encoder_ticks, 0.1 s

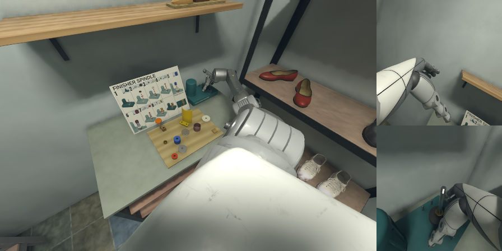R joints 9 55 31 47 -140 46 -141, 534 -858 75, 46 10 -88, 21 -98 0, 73, tips 9 -10 133, 16 112 134, 7 47 80, -11 44 71. L joints 58 50 1 141 -128 96 -72, 504 107 562, 48 -77 -43, -88 -42 -23, 104, tips 9 10 133, 25 -112 135, 6 -113 135, -11 -113 131. Torso joints 819. Base. Head -53 50. Camera 101 -63 673, 38 -51 -77, -80 -60 0
2150,2671,2403,2587,454,2569,439,73,9,-10,133,16,112,134,7,47,80,-11,44,71,2709,2619,2055,3647,597,3141,1224,104,9,10,133,25,-112,135,6,-113,135,-11,-113,131,819,0,0,2048,1447,2622

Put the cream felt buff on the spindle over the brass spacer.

2138,2680,2403,2614,459,2590,457,63,10,-1,134,16,103,135,7,47,79,-11,44,71,2709,2618,2054,3647,596,3141,1224,104,9,10,133,25,-112,135,6,-113,135,-11,-113,131,819,0,0,2048,1448,2621
